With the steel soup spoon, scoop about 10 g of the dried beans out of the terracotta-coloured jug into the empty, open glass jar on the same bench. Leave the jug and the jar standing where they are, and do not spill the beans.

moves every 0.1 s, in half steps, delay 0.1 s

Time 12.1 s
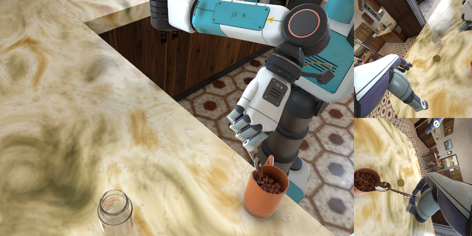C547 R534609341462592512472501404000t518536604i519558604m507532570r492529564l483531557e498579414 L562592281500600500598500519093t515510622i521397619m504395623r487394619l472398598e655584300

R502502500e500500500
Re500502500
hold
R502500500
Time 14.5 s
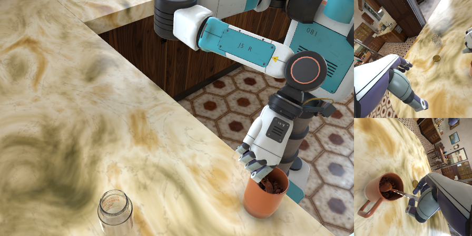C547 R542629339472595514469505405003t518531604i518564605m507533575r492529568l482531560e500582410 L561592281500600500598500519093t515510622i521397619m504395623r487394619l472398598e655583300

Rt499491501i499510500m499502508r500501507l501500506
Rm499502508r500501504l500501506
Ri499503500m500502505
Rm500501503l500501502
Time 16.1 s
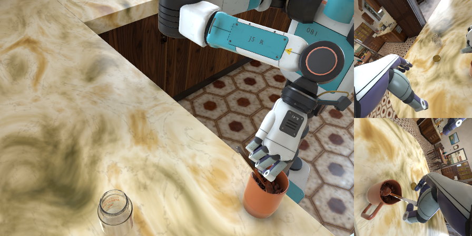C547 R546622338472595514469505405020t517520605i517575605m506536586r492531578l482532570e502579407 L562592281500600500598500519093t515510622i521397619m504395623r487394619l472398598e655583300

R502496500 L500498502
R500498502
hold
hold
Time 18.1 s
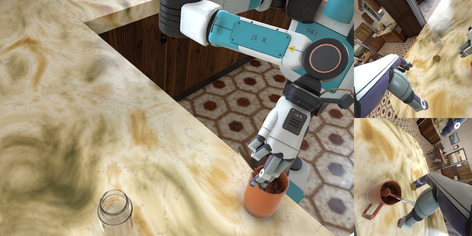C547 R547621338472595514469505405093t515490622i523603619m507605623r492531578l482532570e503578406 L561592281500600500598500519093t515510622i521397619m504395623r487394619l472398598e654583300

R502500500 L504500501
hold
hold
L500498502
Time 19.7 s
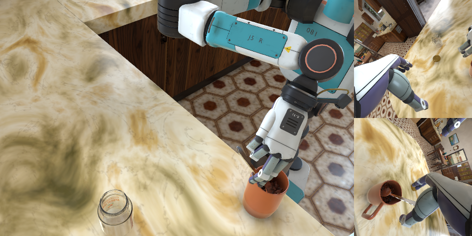C547 R546622338473595513470505405077t515501622i523593622m507594623r492531578l482532570e502579408 L561592281500600500598500519093t515510622i521397619m504395623r487394619l472398598e655583300

R495506503496498497500t500511500i500491501m500489500
R496506501t499509500i500490501m500489500
R498504502t499507500i500490500m500489500
R498504502498500500500t500505500i500491500m500489500
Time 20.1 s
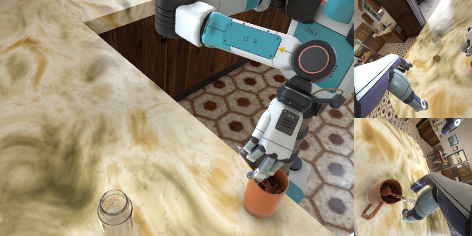C547 R545624338474596511471503404052t515513622i523581624m507580623r492531578l482532570e501581409 L561592281500600500598500519093t515510622i521397619m504395623r487394619l472398598e655583300

R495506503496498499500t500505500m500489500
R495506503496498497500t500506500i500494500m500494500
R495504503t500507500i500492500m500494500
R498504502498498500500t500508500i500492500
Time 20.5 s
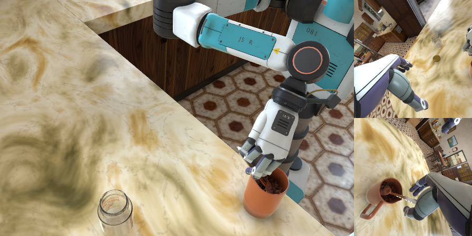C547 R544625338475597509472502404038t515519622i523574623m507570623r492531578l482532570e499582411 L561592281500600500598500519093t515510622i521397619m504395623r487394619l472398598e655583300

R498506502498498500500t500505500
R495506503498500498500t500505500
R495506503498500498500t500503499i500498499m500499499
R497504504496498497500t500503500i501500500m500500499
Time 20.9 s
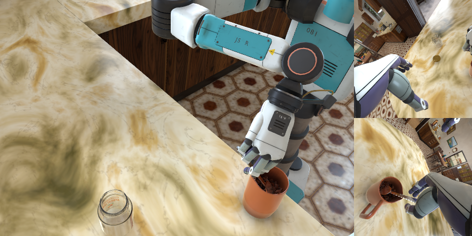C547 R543626339476597507473501404025t515526622i523566623m507567623r492531578l482532570e498584413 L561592281500600500598500519093t515510622i521397619m504395623r487394619l472398598e655583300

R498504502t500502500
R498502502i500501500m500501500
hold
hold
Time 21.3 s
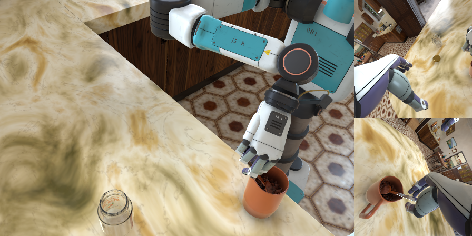C547 R543627339477597506473500404024t515528622i524567623m507567623r492531578l482532570e497584415 L561592281500600500598500519093t515510622i521397619m504395623r487394619l472398598e655583300

hold
hold
hold
R500500500t500503499i500499500m500499500
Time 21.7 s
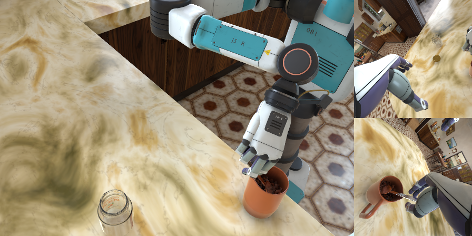C547 R543627339477597506473500404024t515528622i523567623m507567623r492531578l482532570e497584415 L561592281500600500598500519093t515510622i521397619m504395623r487394619l472398598e655583300

Rt500506500i500495500m500496501
Rm500496500
Rt500504500i500495499m500495500
Rt500504500i500495499m500494500
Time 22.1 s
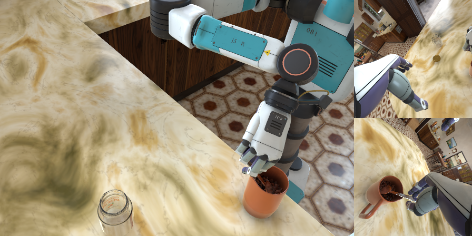C547 R543627339477597506473500404014t515533622i523562623m507563623r492531578l482532570e497585415 L561592281500600500598500519093t515510622i521397619m504395623r487394619l472398598e655583300

Rt500504500
Rt500499500i500503501m500495500
Rt500504498i500502500m500498499
Rt501511496i499498500m499495498r500500498l501500499
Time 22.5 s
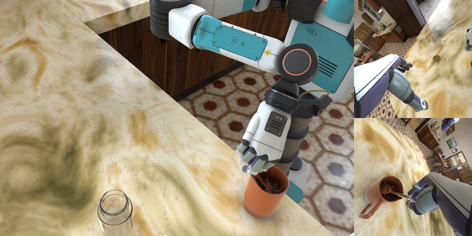C547 R543627339477597506473500404012t515533623i524562623m507559624r492531578l482532570e497585415 L561592281500600500598500519093t515510622i521397619m504395623r487394619l472398598e655583300

Rt501515495i499494499m499494497r500499496l502499496
Rt500508498i500497500m499496498
Rt500507497i499496499m500494497r500499496l502499496
Rt501509496i499495499r500499496l501499496
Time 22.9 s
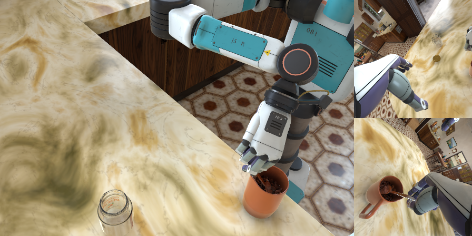C547 R543627339477597506473500404008t515537622i524562623m506558623r492530574l483531566e497585415 L561592281500600500598500519093t515510622i521397619m504395623r487394619l472398598e655583300

Rt501511496m500494497r500499496l501499496
Rr500499496l501499496
R500498502r500499496l501500497
Rr500499496l501500497
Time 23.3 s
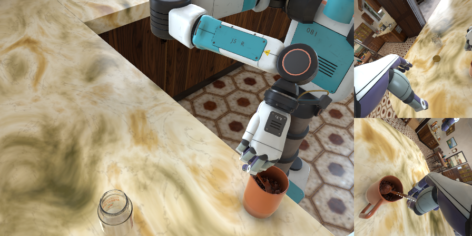C547 R543627339477597506473500404008t515536622i523561623m506557622r492529570l484530561e497585415 L561592282500600500598500519093t515510622i521397619m504395623r487394619l472398598e655583300

Rr500499496
Rr500499496l500501498e503492496
hold
hold
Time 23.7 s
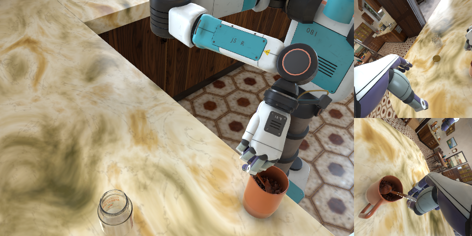C547 R542627339477597506473500404008t515536622i523561623m506557622r492528567l484530558e497584415 L561592281500600500598500519093t515510622i521397619m504395623r487394619l472398598e655583300

hold
Ri500495499r499501498
L498500502
hold
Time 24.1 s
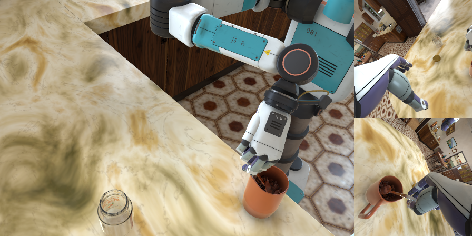C547 R543627339477597506474500404008t515536622i524561623m506557622r492528565l483531557e497584415 L561592281500600500598500519093t515510622i521397619m504395623r487394619l472398598e655583299

L500500502
hold
hold
hold
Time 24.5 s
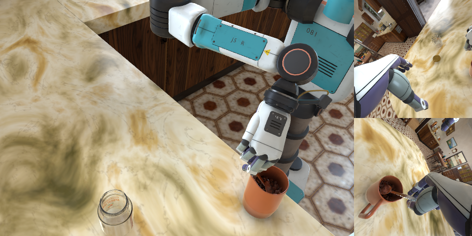C547 R543627339477597506473500404008t515536622i524561623m506557622r492528565l483531557e497584415 L561592281500600500598500519093t515510622i521397619m504395623r487394619l472398598e655584299

hold
hold
hold
hold
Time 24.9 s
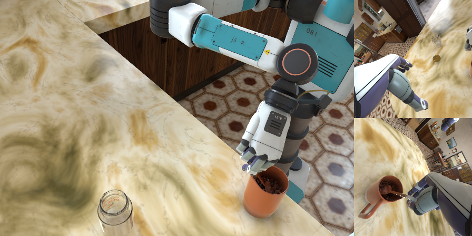C547 R543627339477597506473500404007t515536622i524561623m506557622r492528565l483531557e497584415 L561592281500600500598500519093t515510622i521397619m504395623r487394619l472398598e655584299

hold
hold
hold
hold
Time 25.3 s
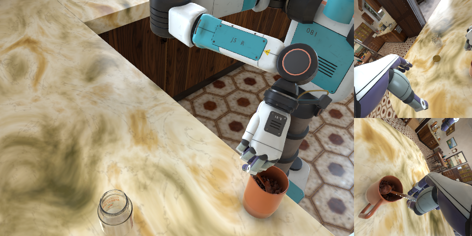C547 R542627339477597506473500404007t515536622i524561623m506557622r492528565l483531557e497584415 L561592281500600500598500519093t515510622i521397619m504395623r487394619l472398598e655584299

hold
hold
hold
hold
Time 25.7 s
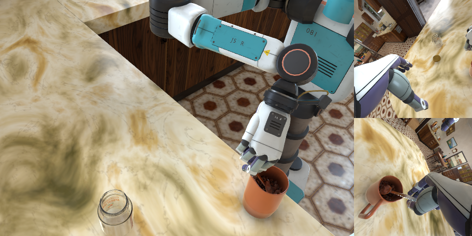C547 R543627339477597506474500404007t515536622i524561623m506557622r492528565l483531557e497584415 L562592281500600500598500519093t515510622i521397619m504395623r487394619l472398598e655584300

hold
R498500500
hold
Ri499495499m500496499r500501497
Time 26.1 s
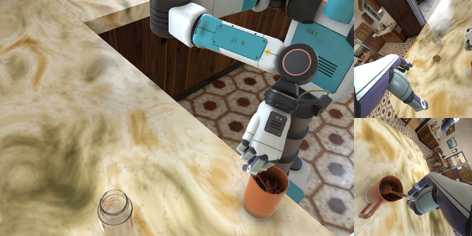C547 R543627339477597506473500404007t515536622i524561623m506557622r492528565l483531557e497584415 L561592281500600500598500519093t515510622i521397619m504395623r487394619l472398598e654584300

hold
hold
L504498501
hold
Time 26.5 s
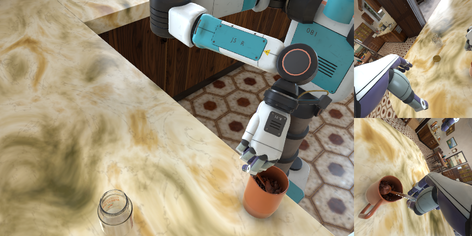C547 R542627339477597506473500404008t515536622i524561623m507558623r492529564l483531557e497584415 L561592281500600500598500519093t515510622i521397619m504395623r487394619l472398598e654584299

hold
hold
hold
hold
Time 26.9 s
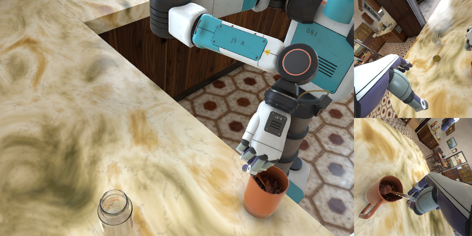C547 R543627339477597506473500404008t515536622i524561623m507558623r492529564l483531557e497584415 L561592281500600500598500519093t515510622i521397619m504395623r487394619l472398598e655583300

hold
hold
hold
hold
